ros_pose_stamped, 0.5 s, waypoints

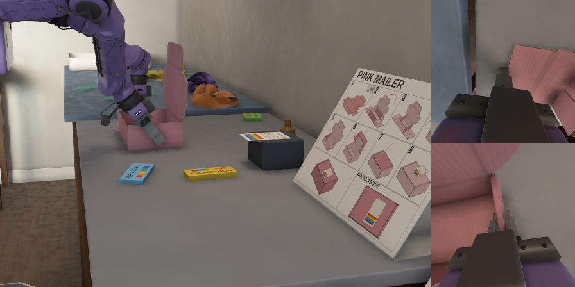R 514 -137 29, 57 -2 -82, -3 -100 0, 14. L 519 263 12, 0 0 -100, -2 -100 0, 0. Base. Camera 227 -1653 401, 28 93 -24, 96 -29 1
right_pose: {position: {x: 0.5140, y: -0.1366, z: 0.0291}, orientation: {x: 0.953, y: -0.014, z: 0.301, w: 0.004}}
right_gripper: {position: 0.0142}
left_pose: {position: {x: 0.5194, y: 0.2628, z: 0.0120}, orientation: {x: -1.000, y: 0.008, z: 0.000, w: 0.000}}
left_gripper: {position: 0.0000}
base: {forward: 0.0000, left: 0.0000, turn_left: 0.000}

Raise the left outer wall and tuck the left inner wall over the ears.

right_pose: {position: {x: 0.5166, y: -0.1375, z: 0.0233}, orientation: {x: 0.952, y: -0.013, z: 0.307, w: 0.004}}
right_gripper: {position: 0.0119}
left_pose: {position: {x: 0.5203, y: 0.2505, z: 0.0471}, orientation: {x: -1.000, y: 0.008, z: 0.001, w: -0.001}}
